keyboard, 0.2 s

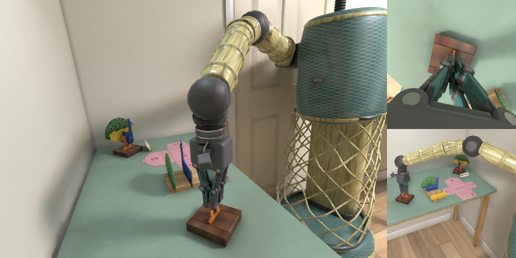R 24 293 414, -1 100 0, -85 -1 53, 4. Camera 373, -2 29 96, 100 8 0

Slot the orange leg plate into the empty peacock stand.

> z24
